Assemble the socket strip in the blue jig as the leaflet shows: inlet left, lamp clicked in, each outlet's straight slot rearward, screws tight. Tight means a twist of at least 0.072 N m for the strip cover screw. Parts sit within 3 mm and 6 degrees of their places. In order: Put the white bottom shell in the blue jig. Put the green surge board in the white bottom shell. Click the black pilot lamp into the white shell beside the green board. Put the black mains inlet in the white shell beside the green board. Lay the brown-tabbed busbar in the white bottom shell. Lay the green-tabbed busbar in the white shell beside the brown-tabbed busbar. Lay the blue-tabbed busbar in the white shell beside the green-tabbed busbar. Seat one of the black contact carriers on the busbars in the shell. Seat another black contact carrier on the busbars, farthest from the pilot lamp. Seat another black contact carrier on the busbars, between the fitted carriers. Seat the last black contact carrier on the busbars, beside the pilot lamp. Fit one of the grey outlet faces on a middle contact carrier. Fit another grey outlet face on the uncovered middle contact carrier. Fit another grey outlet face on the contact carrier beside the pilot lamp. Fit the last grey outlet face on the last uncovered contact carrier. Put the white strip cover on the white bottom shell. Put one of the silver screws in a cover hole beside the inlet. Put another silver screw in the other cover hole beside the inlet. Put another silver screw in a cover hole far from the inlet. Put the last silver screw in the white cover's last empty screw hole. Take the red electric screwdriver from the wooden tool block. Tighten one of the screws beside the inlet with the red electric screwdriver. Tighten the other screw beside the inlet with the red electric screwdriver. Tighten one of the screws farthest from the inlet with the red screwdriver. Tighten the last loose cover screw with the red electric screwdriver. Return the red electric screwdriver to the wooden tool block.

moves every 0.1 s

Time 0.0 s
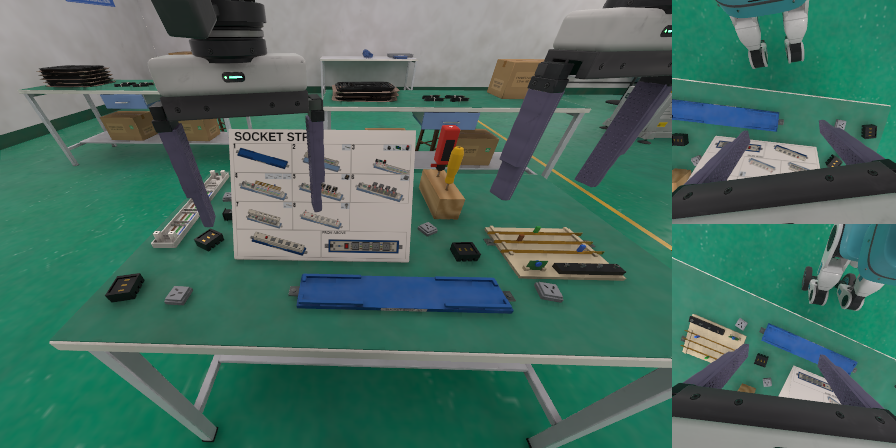C538 R569538323500600500403500475128e616489267 L477546318500600500403500475128e423491268

hold
R500498500 L500498500
R500493500e500493500 L500493500e500493500
R500487500e500486500 L500487500e500486500
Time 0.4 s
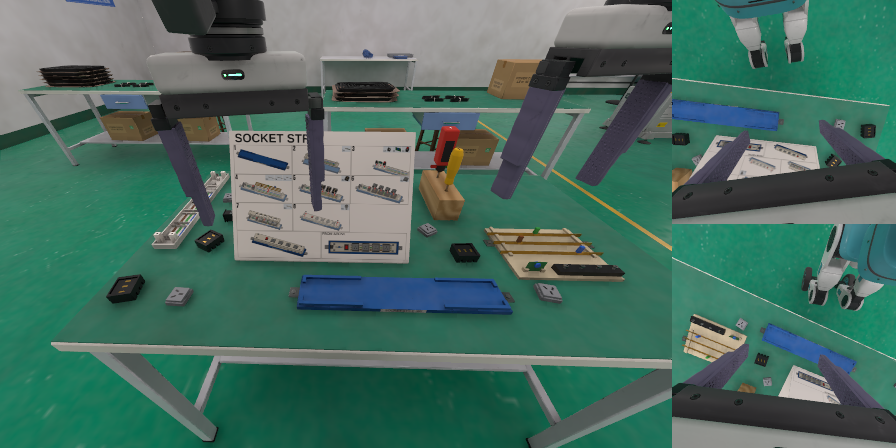C538 R569538323500600500403500475128e616490267 L477546318500600500403500475128e423492268

R500481500e500481500 L500481500e500481500
R500476500e499479500 L500476500e501479500
R500474500e498478500 L500474500e501478500
R500478500e499479500 L500478500e501479500
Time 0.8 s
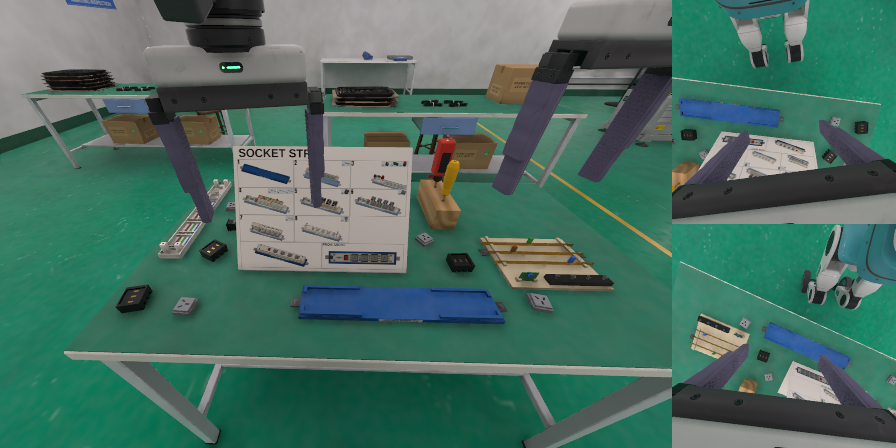C538 R569536323500600500403500475128e616490267 L477544319500600500403500475128e424492268

R500480500e500480500 L500480500e500480500
R500481500e500480500 L500480500e500480500
R500480500e500480500 L500480500e500480500
R500480500e500480500 L500480500e500480500
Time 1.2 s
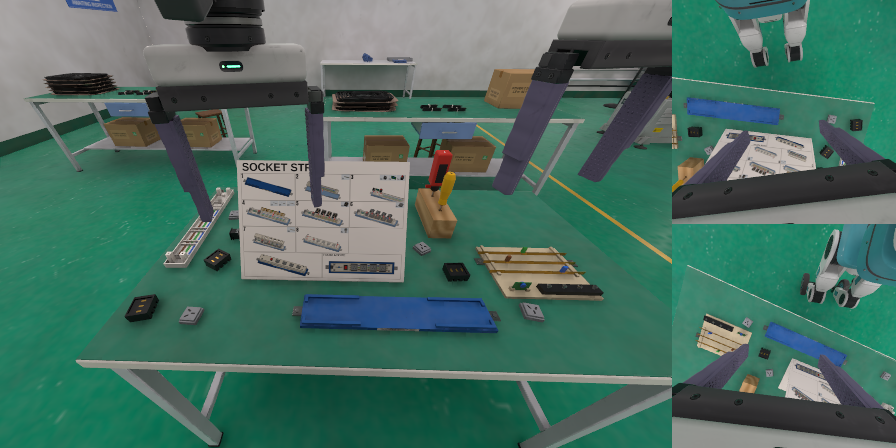C538 R569536323500600500403500475128e615490267 L477544319500600500403500475128e424492268

R500480500e500480500 L500480500e500480500
R500481500e500480500 L500481500e500480500
R500481500e500480500 L500481500e500480500
R500481500e500480500 L500481500e499480500
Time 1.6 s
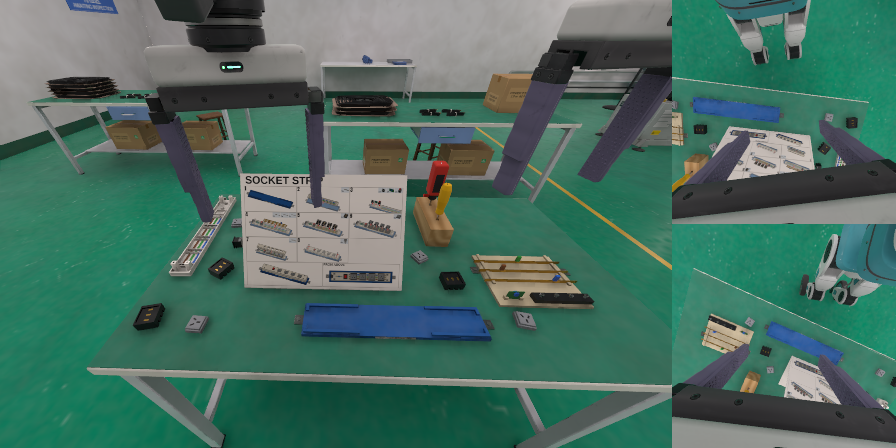C538 R569537323500600500403500475128e615490267 L477544319500600500403500475128e424492268

R500480500e500480500 L500481500e499480500
R500481500e501481500 L500482500e499480500
R500485500e502482500 L500485500e498481501
R500492500e502488500 L500491500e498488501
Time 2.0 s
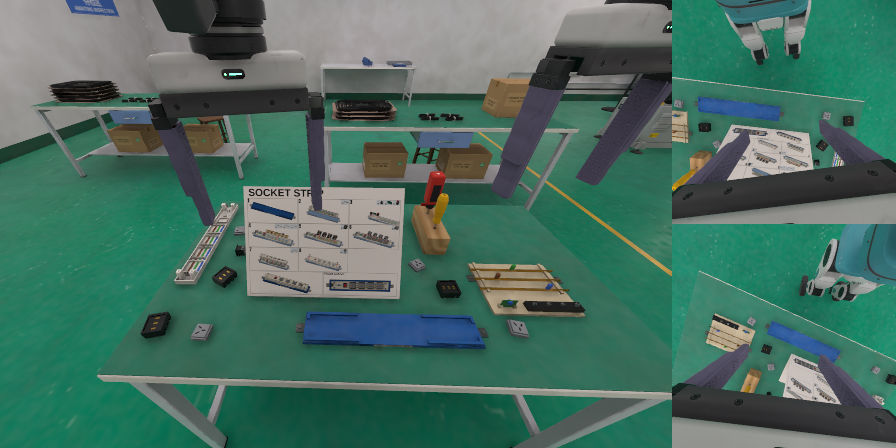C538 R569538323500600500403500475128e616490267 L477546318500600500403500475128e423492268

hold
hold
hold
hold
hold
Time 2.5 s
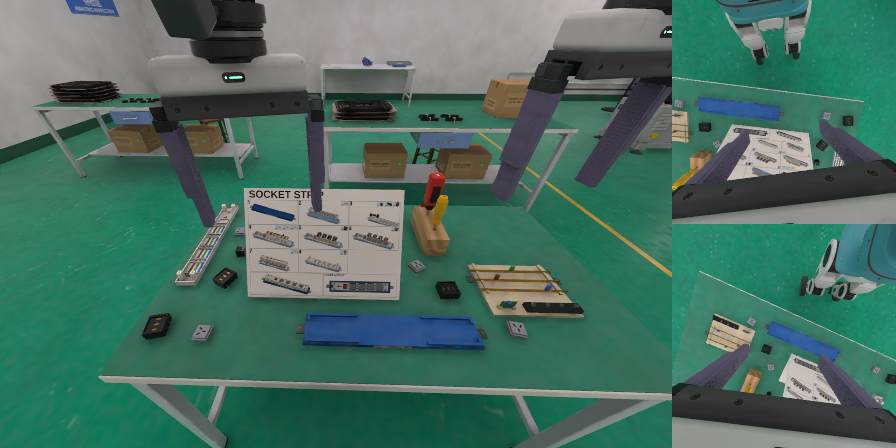C538 R569538323500600500403500475128e616489267 L477546319500600500403500475128e423491268

L500500500
R501500500
R503500500501502500500
R505499500501503501500
R507499500501504501500e504501494
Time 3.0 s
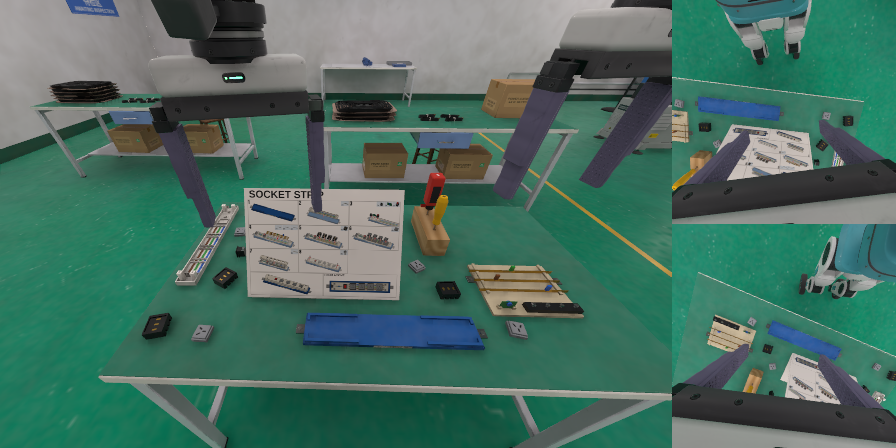C538 R571538323499600501402499478128e617490266 L477546318500600500403500475128e423491268

R509500500501505501500e504500491
R511500500502507502500e506502490
R513500500502508502500e507504489
R515501500502508502500e508505489
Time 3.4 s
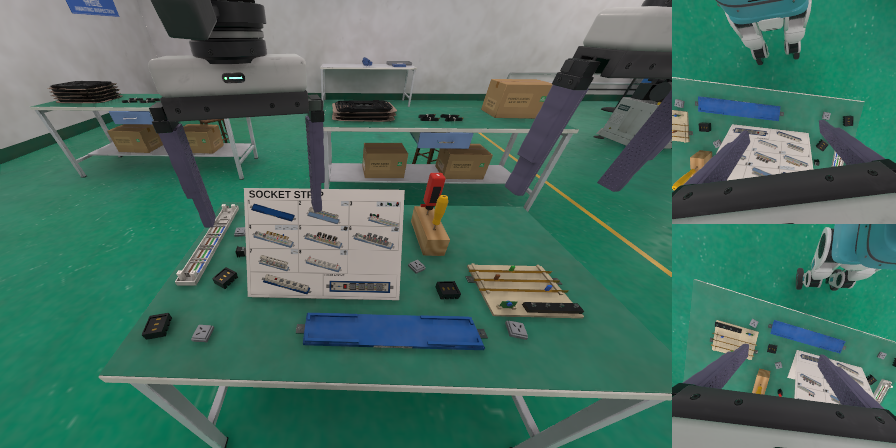C538 R576538323496600504401497488128e620491262 L477546319500600500403500475128e423491268

R515501500502509503500e509506488
R516502500502511504500e510508486
R517503500503511504500e511510485
R517505499503511504500e511511485
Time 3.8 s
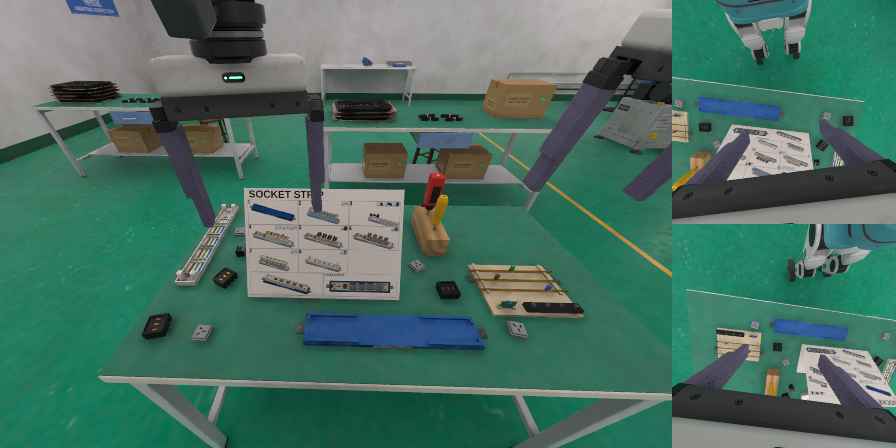C538 R583540323491599509401491504128e624495256 L477546318500600500403500475128e423492268

R517506499502512505500e511512485
R516507499501512506500e511514486
R514509500501512507500e511516487
R513511500501512507500e511518487
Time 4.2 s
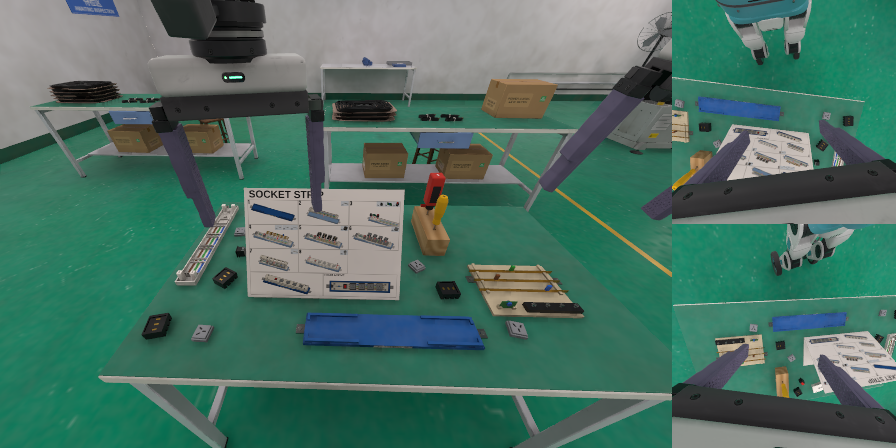C538 R590543323483598513405480522128e630501250 L477546318500600500403500475128e423491268

R511513500501512507500e511520488
R508514501501511508500
R504515502500510509500
R501516503500510509500e508522495
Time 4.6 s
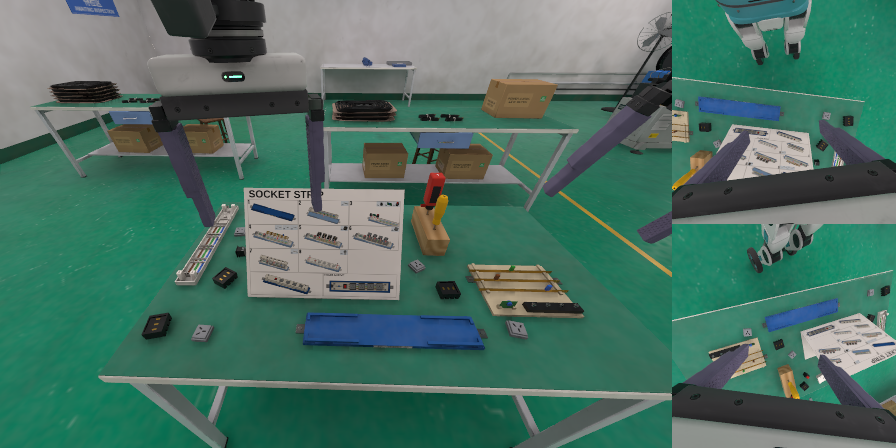C538 R593550323472594518413468537128e634511245 L477546318500600500403500475128e423491268

R497516504499509509500e508524498
R493516506499508509500e507525502
R490517506499507508500e506525504
R486516506498505508500e505525506
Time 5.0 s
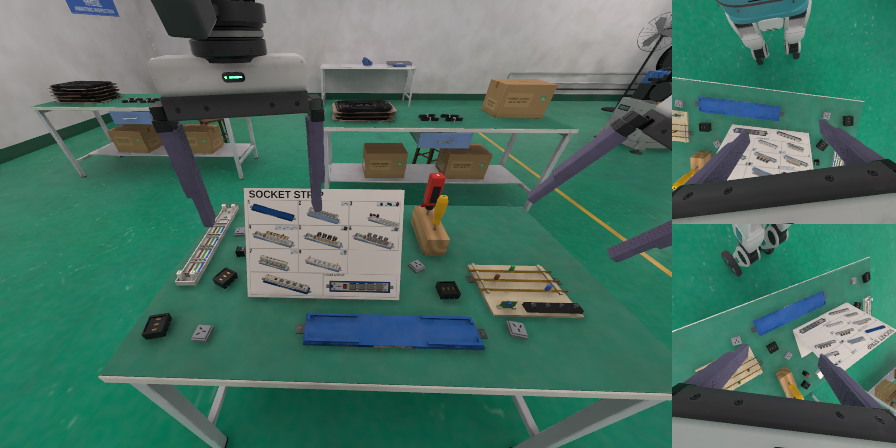C538 R589557326462590520423457547128e637522245 L477546318500600500403500475128e423492268

R482516504497503507500e503522510
R480517501496501506500e502522512
R477516499495498505500e500518516
R475515497495496503500e500516518
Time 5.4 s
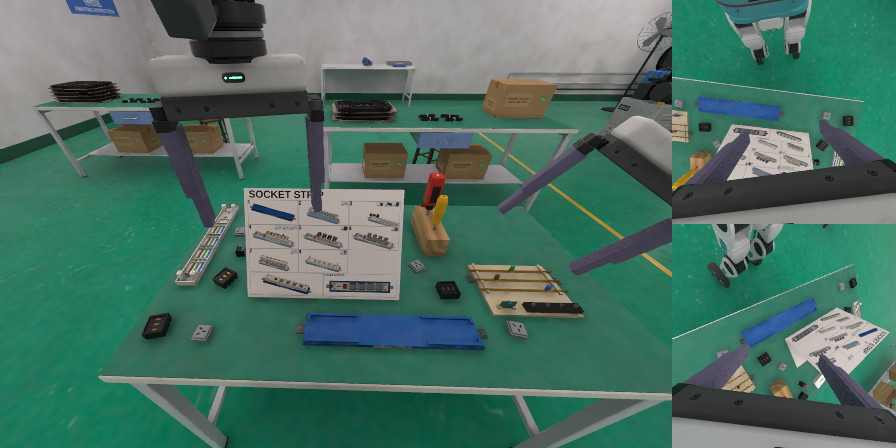C538 R580564326454588514427454550128e638531251 L477546319500600500403500475128e423491268

R475514496495495502500e499514519
R475511496496495501500e498509519
R476510495496494499500e497505520
R477508495496494497500e495503521
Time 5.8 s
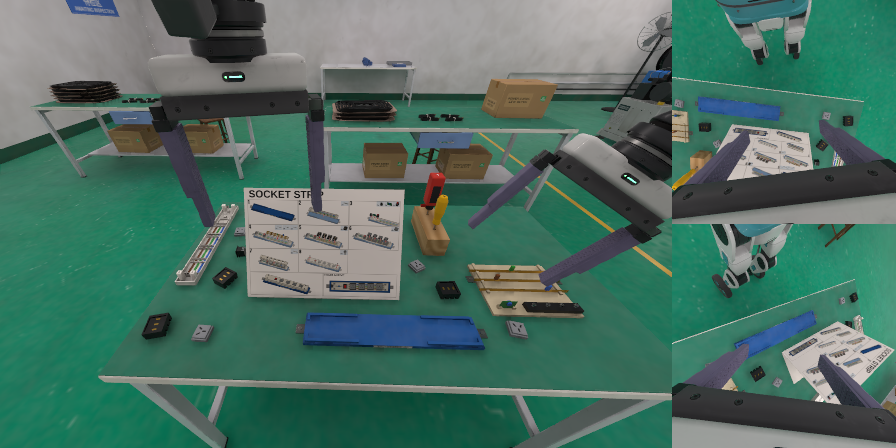C538 R569569324454589505423457547128e637535259 L477546318500600500403500475128e423491268

R479507495497495496500e494501520
R482506495497495496500e493500519
R485504495498495495500e494494517 Le499499499
R488503495498496494500e493490514
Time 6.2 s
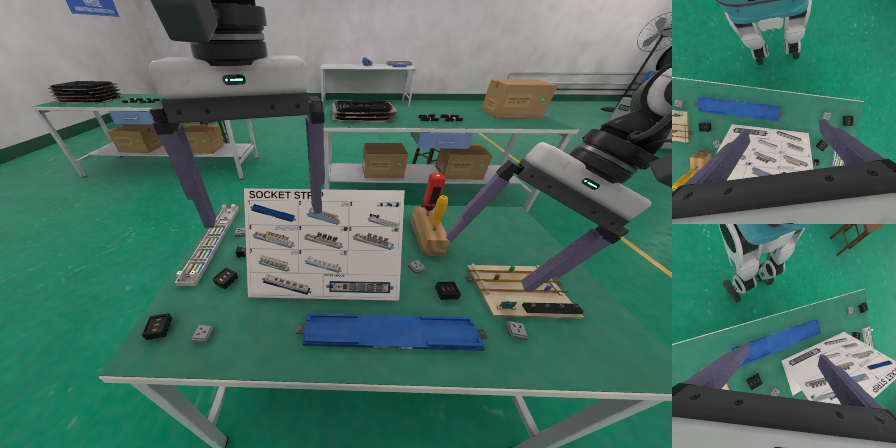C538 R562572322460591498417464543128e634535267 L477547319500600500403500475128e423491268

R489502495499496492500e492487515
R492503495499497491500e493486513
R496502496500498492500e494485509
R500501497500498492500e495485507
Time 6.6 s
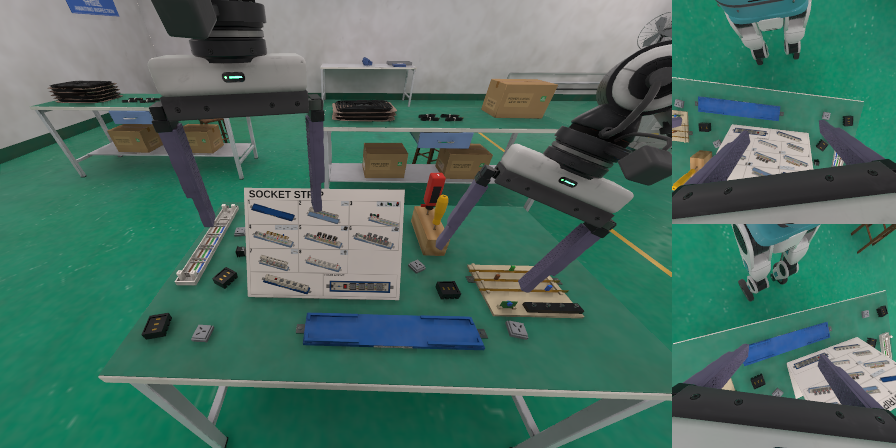C538 R559572320472596496411476539128e631529273 L477546318500600500403500475128e423491268

R502500497500499492500
R503500498500500492500e495486505
R504500499501500492500e495483503
R506498499501500492500e496485502
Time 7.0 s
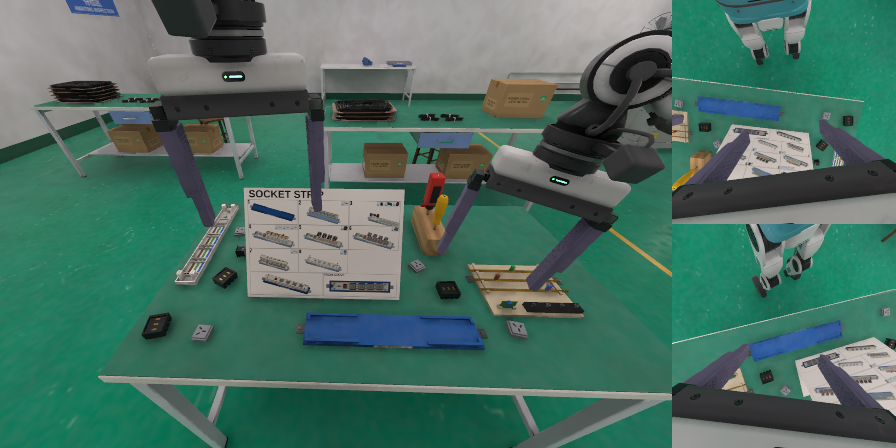C538 R561572319484599497409487539128e629522275 L477546318500600500403500475128e423491268

R507498498501501493500e497487500
R507499499501502494500e497487499
R508499499501502494500e497487498
R508498499501501494500e497490499
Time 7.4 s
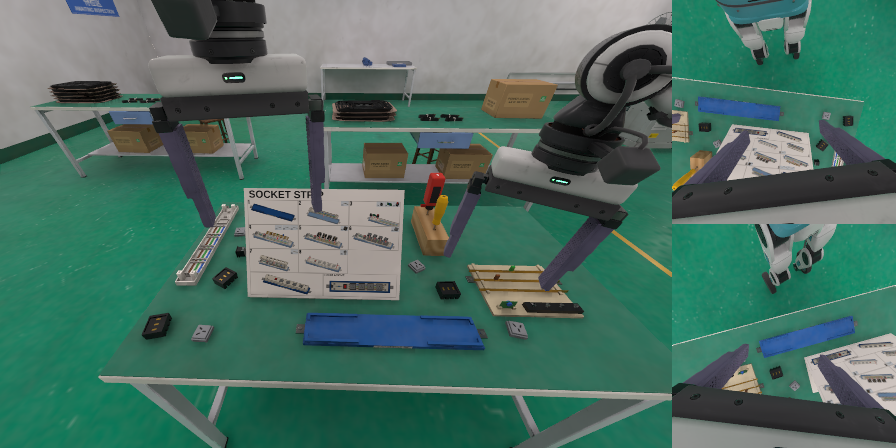C538 R564572319494600499409495541128e628517275 L477546318500600500403500475128e423491268

R507498499501501495500e498492499
R506498500501501496500e498491498
R504498500500501497500
R503499499500501498500
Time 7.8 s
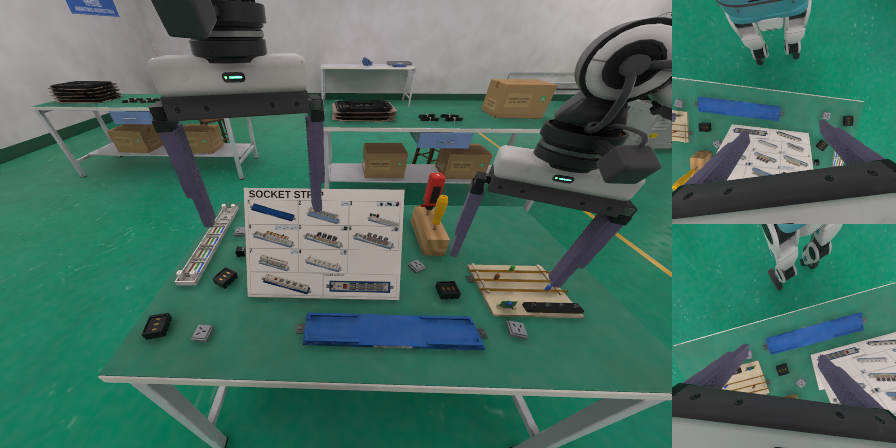C538 R566571318499600499409500542128e627513274 L477546318500600500403500475128e423491268

R503500500
hold
hold
hold
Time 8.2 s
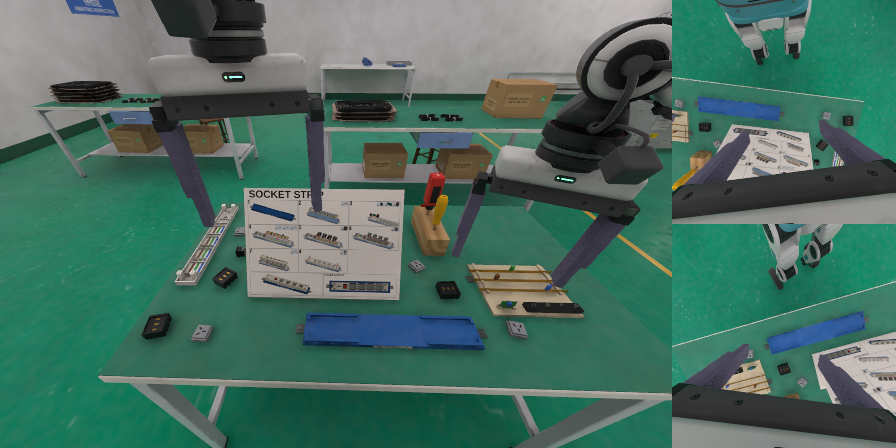C538 R567571318500600500410500543128e627514274 L477546318500600500403500475128e423491268

L493504498500499500460
L484508496500499500460
L472514492500498500460
L462519490500497500500
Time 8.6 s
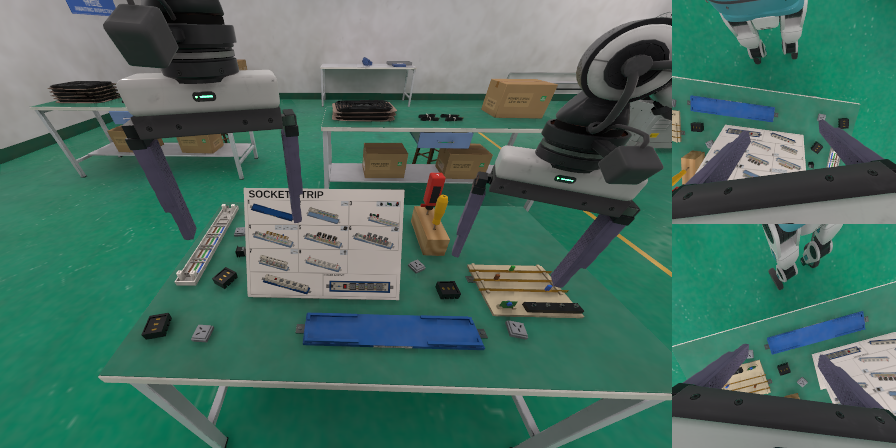C538 R567571318500600500410500543128e627514274 L471550317500600500404500473126e416493266

L456522488500497500460e460509483
L453524487499496500472e460510480
L453524487499496500500e462512478
L453524487499496500500
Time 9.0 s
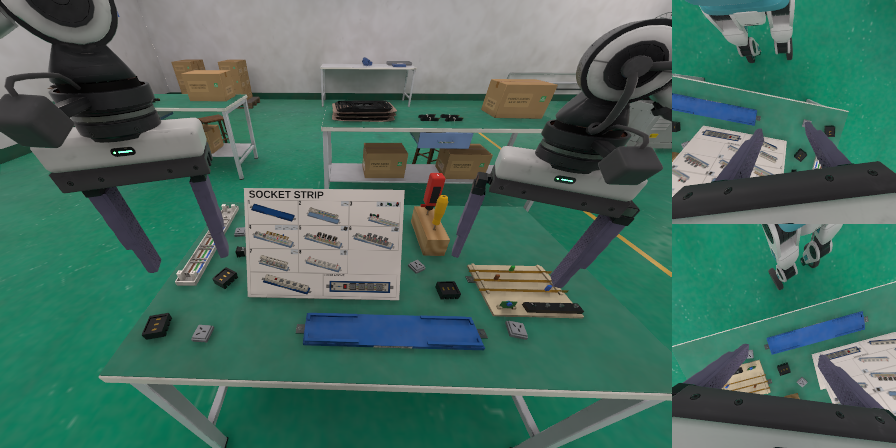C538 R567571318500600500410500543128e627514274 L448561310501600500406501467076e398497257

L453523488500496500500
R500499500 L453523487500497501500
L453524487500497501500
L453524488499496501500e475516472
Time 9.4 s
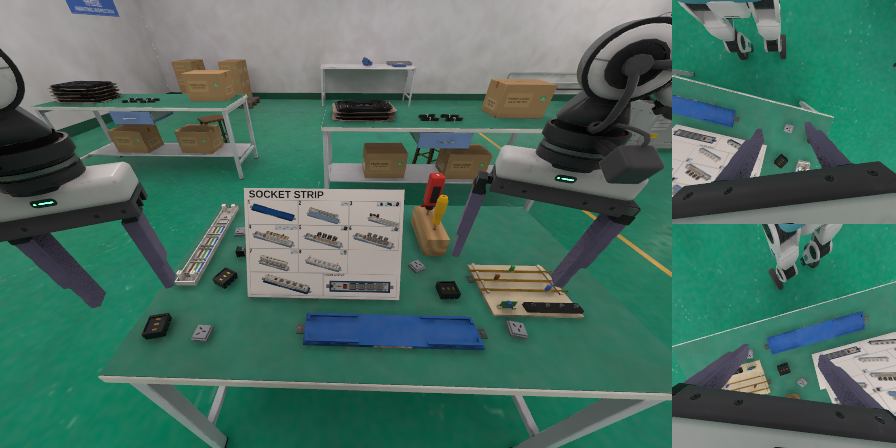C538 R567571318499600500410500543128e627514274 L427572304500600500407501462076e384506245

L453523488499496501500e478516472
R500500500 L453523487500496500500e479518471
L453524487500496500500
L453524487500497501500
